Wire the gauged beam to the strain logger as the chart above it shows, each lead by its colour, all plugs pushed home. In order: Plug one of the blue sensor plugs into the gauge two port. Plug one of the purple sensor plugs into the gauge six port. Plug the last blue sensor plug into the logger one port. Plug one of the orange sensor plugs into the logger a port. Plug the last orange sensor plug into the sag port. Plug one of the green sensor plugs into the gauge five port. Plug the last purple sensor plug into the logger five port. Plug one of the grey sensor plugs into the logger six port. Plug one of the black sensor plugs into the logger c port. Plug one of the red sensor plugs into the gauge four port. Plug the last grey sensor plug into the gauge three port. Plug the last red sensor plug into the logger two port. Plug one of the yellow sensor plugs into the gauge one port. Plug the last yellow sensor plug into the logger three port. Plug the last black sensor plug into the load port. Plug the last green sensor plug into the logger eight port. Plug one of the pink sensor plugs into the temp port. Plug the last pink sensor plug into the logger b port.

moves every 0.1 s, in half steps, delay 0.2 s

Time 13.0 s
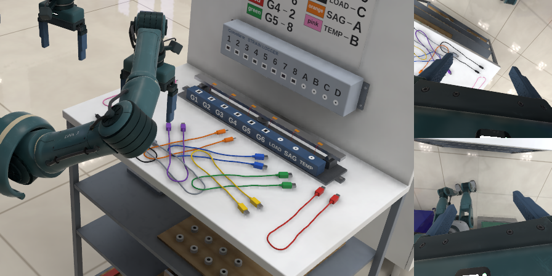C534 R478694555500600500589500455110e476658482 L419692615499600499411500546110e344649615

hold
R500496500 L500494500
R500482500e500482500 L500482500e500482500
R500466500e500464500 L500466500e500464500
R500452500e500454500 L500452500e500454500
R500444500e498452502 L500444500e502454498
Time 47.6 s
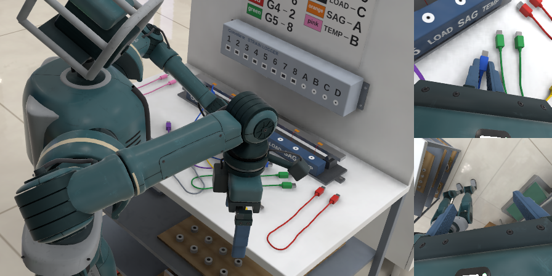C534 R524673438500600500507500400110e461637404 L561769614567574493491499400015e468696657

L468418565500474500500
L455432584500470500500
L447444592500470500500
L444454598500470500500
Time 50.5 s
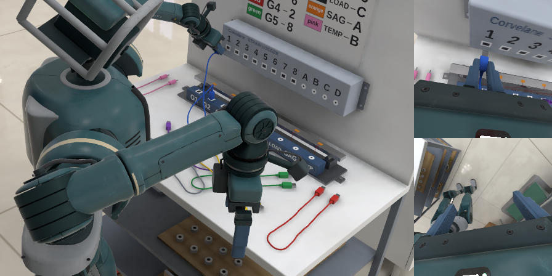C534 R524673438500600500507500400110e461637404 L527728709548574546570499429015e430671657

L508498506
L506500508
L506502508
hold
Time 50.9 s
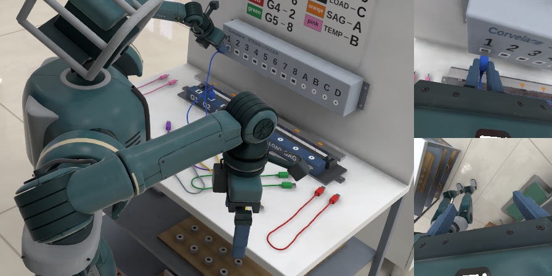C534 R524673438500600500507500400110e461637404 L529728711548574547570499429015e433672657

hold
hold
L506502506
L510502510
L512502512
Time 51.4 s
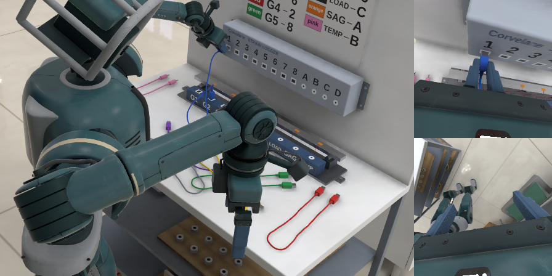C534 R524673438500600500507500400110e461637404 L529728711548574547570499429015e434672658

L512502512
L515502513
L517502515
L515502513
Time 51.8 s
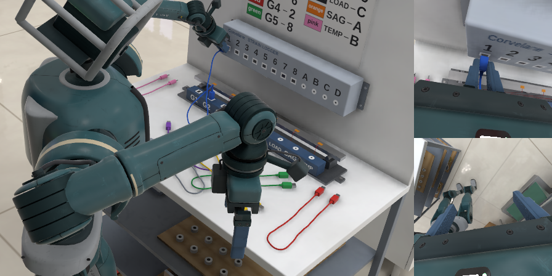C534 R524673438500600500507500400110e461637404 L530728712548575546570499429015e435673658

hold
L510502512502500498500
hold
L510502510502500498511
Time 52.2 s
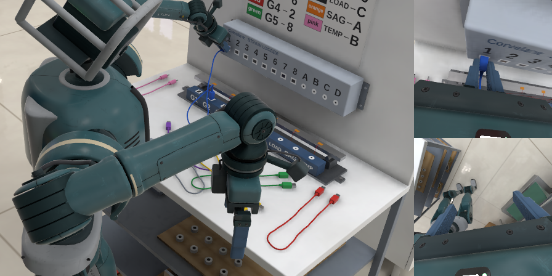C534 R524673438500600500507500400110e461637404 L531728713547575546571499429015e437674658

L506502506
L498504498
L492498492
hold
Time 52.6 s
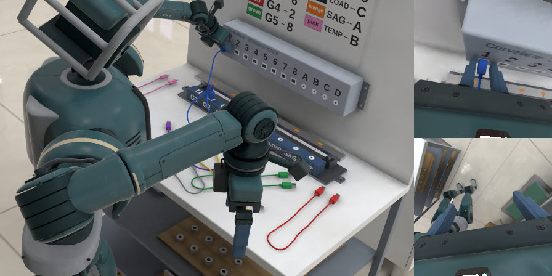C534 R525673439500600500507500400110e461637404 L532729714548575546571499429026e437674659

hold
hold
L492486492
L481468479
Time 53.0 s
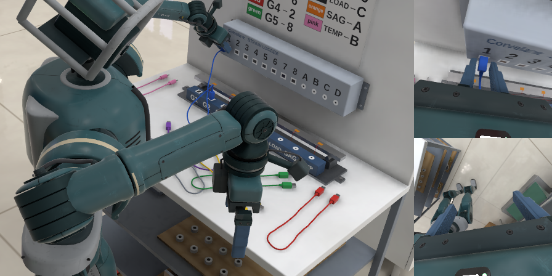C534 R524673438500600500507500400110e461637404 L531728713548574547571499429026e436673658

L473454463500502502500e462488489
L476452445498506504500
L489472420494512506500
L504502400492518508500
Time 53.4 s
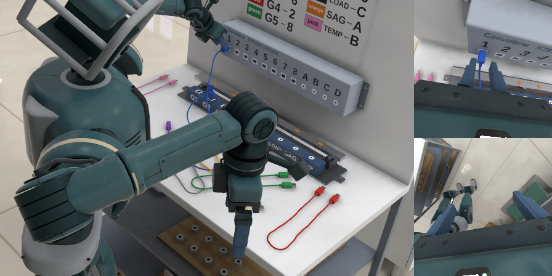C534 R524673438500600500507500400110e461637404 L527721707548575546570499428026e431671657

L514530393492518508500
L516546399494518508500
L516558403494518508500
L517564407494518510524
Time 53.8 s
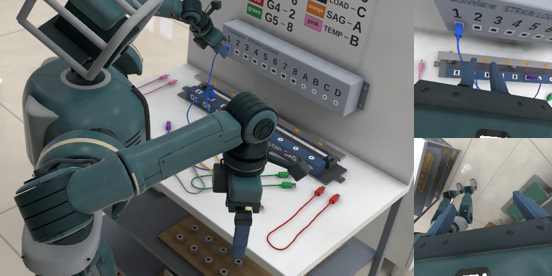C534 R524673438500600500507500400110e461637404 L528722687549579537561499421026e427669655

L515572413492518510500
L511580422494516508500
L503590432494516508500
L494594446496514508500
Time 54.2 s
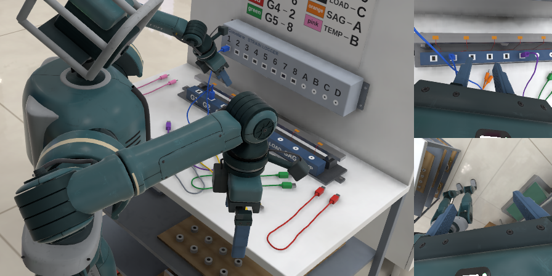C534 R524673438500600500507500400110e461637404 L531737668547584527551500414044e431670657

L491594466496510506500
L491588480498506502500
L496572492
L500552496
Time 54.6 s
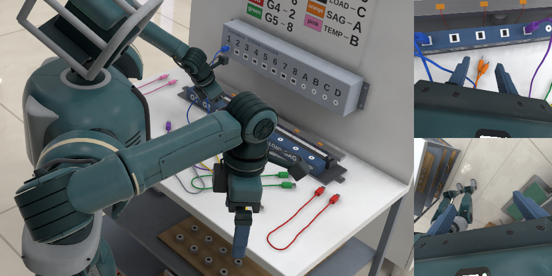C534 R524673438500600500507500400110e461637404 L530756658545587521543500410050e438673659

L502528500
hold
hold
hold
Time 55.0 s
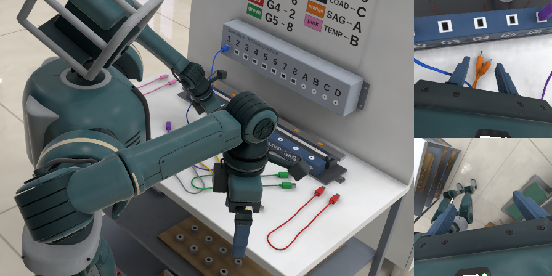C534 R524673438500600500507500400110e461637404 L529766657545587521542500409050e442677659

hold
hold
L500498502
hold
hold
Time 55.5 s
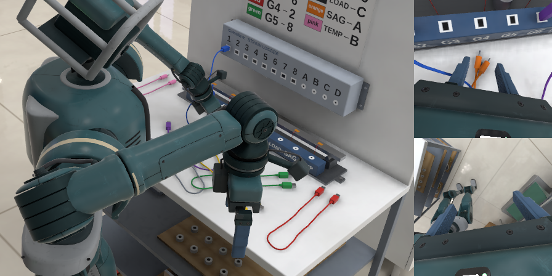C534 R524673438500600500507500400110e461637404 L529766657545587521542500409050e442677659

hold
L478500491500500500486
L455500482
L443500478e462482491
L443500480
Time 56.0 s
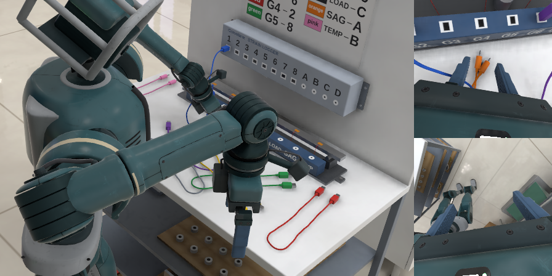C534 R525673438500600500507500400110e461637404 L528765657545587521543500410045e441676659

L445500480
L447500480
L466502487
L488500494
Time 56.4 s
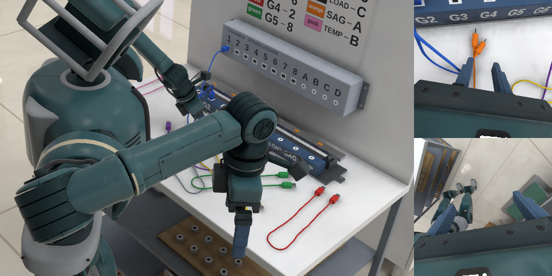C534 R524673438500600500507500400110e461637404 L516765653546586521543500410036e433671657

hold
hold
hold
hold
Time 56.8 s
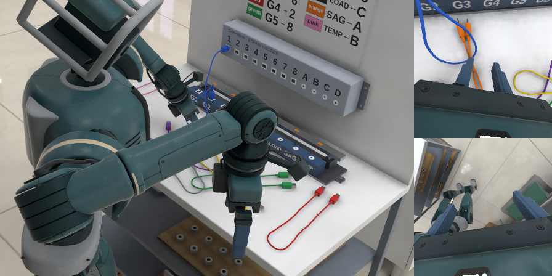C534 R524673438500600500507500400110e461637404 L511765651545587521543500410036e430669656

L496502496498484500476
L490504490498466500500
L485504485500458500500
L483504485500458500500
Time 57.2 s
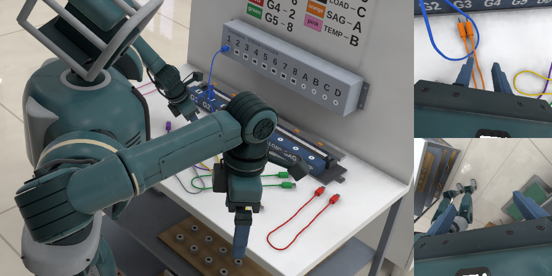C534 R524673438500600500507500400110e461637404 L511765651544587523546500411032e431670656

L485504487500460500500
L485506487500462500500
L492514490500476500500
L498524498
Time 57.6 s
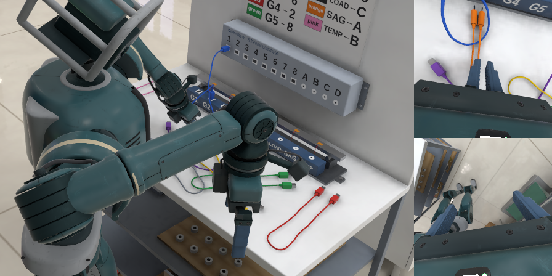C534 R524673438500600500507500400110e461637404 L508766648535587535571500429012e434674658

L500526502
L500524500
L500518500
L500516500
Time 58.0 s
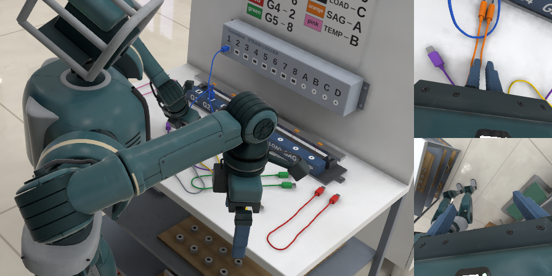C534 R524673438500600500507500400110e461637404 L507770647531587539578500437012e439677659

hold
hold
hold
L500502500
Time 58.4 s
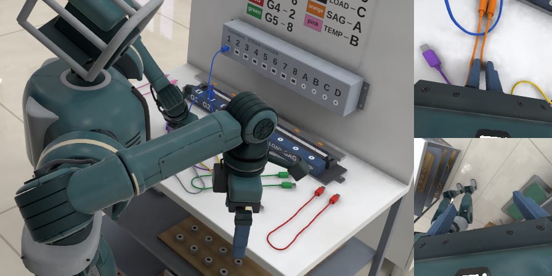C534 R524673438500600500507500400110e461637404 L507773646531587539578500437012e441678659

L500504500500500500488
hold
hold
hold
hold
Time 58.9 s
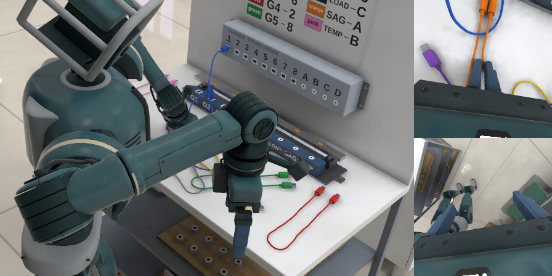C534 R524673438500600500507500400110e461637404 L507774647531587539578500437004e441679659

hold
L500498498498500500500
L496490492492500506500
L487480486486500513500
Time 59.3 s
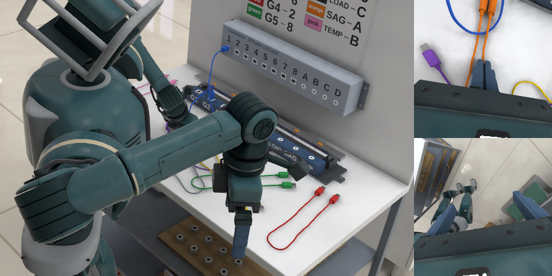C534 R524673438500600500507500400110e461637404 L507774646531587539578500437002e441679659

L483474481483500515500
L481472477481500515500
L481472477481500515500
L481474477481500515500
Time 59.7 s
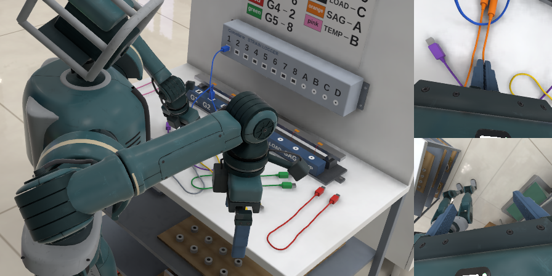C534 R524673438500600500507500400110e461637404 L504769643524593529578500437002e438676659

L481476475483500515500
L483476477485502515500
L483478477485502515500
L483478477483504515500
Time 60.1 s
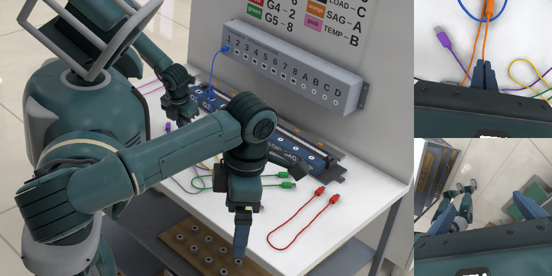C534 R524673438500600500507500400110e461637404 L500764638514598516578500437002e433673658

L487478474484506513500
L491480474486506513500
L495488480490506508500
hold
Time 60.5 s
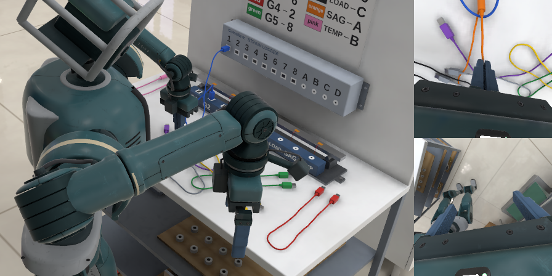C534 R524673438500600500507500400110e461637404 L497759633505600505576500435002e431672657

hold
hold
hold
hold
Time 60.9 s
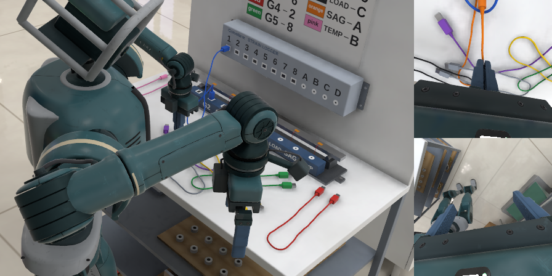C534 R524673438500600500507500400110e461637404 L497758631502600502574499433002e432672657

L498502500
hold
hold
hold
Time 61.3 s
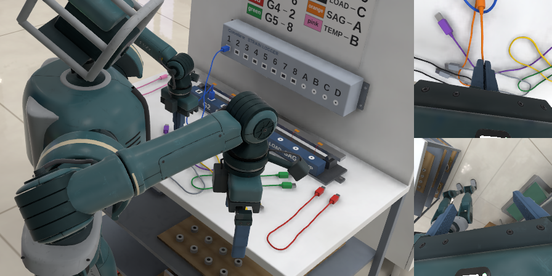C534 R524673438500600500507500400110e461637404 L497758631502600502574499433002e432672657

L500496498
L502476494
L504454490500504500500
L509446484500512500500
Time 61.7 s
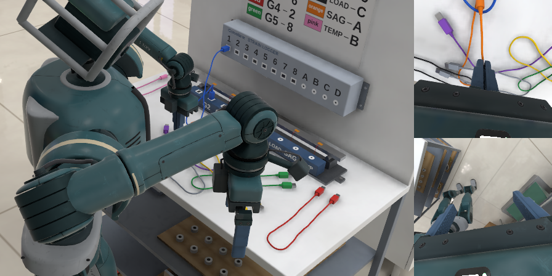C534 R524673438500600500507500400110e461637404 L497757631502600502574500433002e432672657

L513452479500518500500e504512502
L511472486500514500500
hold
hold
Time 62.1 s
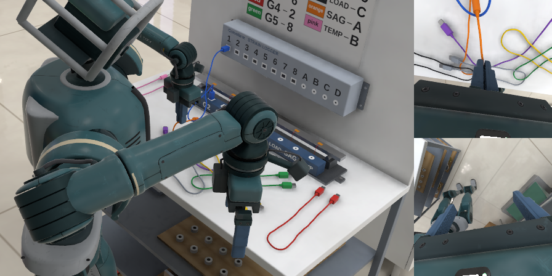C534 R524673438500600500507500400110e461637404 L499747627503600502568499427002e431673657

hold
hold
hold
hold
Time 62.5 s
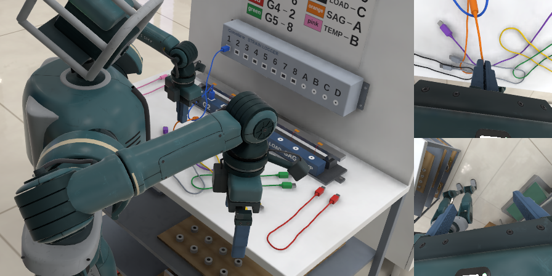C534 R524673438500600500507500400110e461637404 L499746627503600501567499426002e431673657

hold
hold
L506488512502496500500
L511478524502490500500
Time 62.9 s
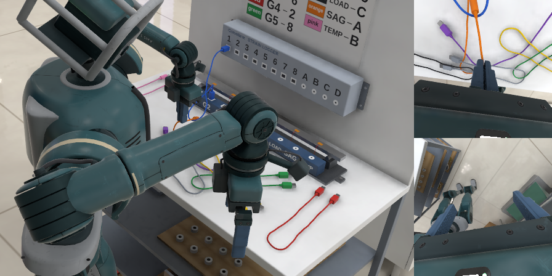C534 R524673438500600500507500400110e461637404 L499746627503600501567499426002e431673657

L513472530502488498500
L511472534502488498500
L514474546504488496500
L518476557506486496500
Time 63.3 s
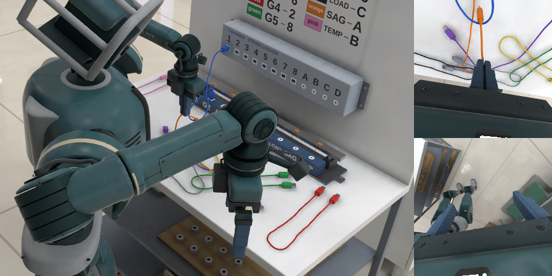C534 R524673438500600500507500400110e461637404 L502742632503600503572500430002e430673657

L520476561508486494500
L522476561508486494500
L520480559510490492500
L520486557514494491500
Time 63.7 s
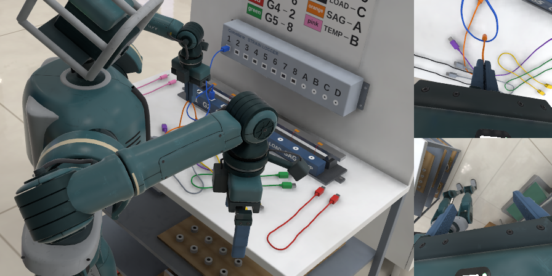C534 R524673438500600500507500400110e461637404 L506737644506599508578500438002e429672656

L520488555516494489500
L520490551514494491500e498508502
L511492534508496494500
hold
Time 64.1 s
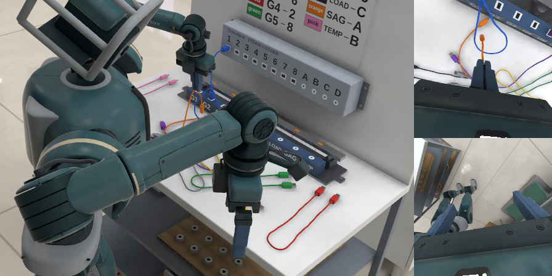C534 R524673438500600500507500400110e461637404 L510734656512598517582500442002e428672656

hold
hold
hold
hold
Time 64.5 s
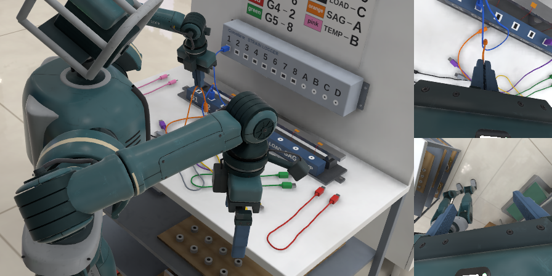C534 R524673438500600500507500400110e461637404 L511733659514597519582500443002e428673656

hold
hold
hold
L501498476498520502500
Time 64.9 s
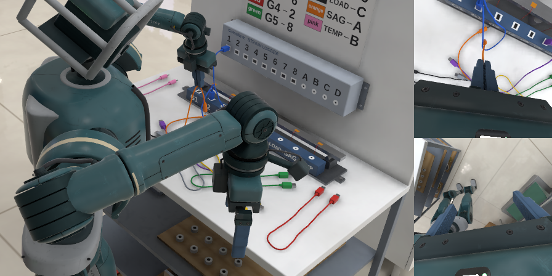C534 R524673438500600500507500400110e461637404 L511733659514597519582500443002e428673656

L506498452496540504500
L524502449498548504500
L542506456500548500500
L553510464502546498500
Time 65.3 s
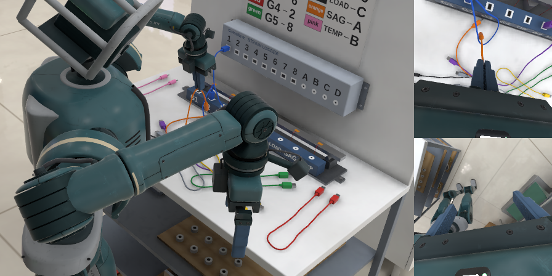C534 R524673438500600500507500400110e461637404 L512733652515598515570500429002e428673656

L553510466502546496500
L549510474502542494500
L547512484502538494500
L548514488502534494500
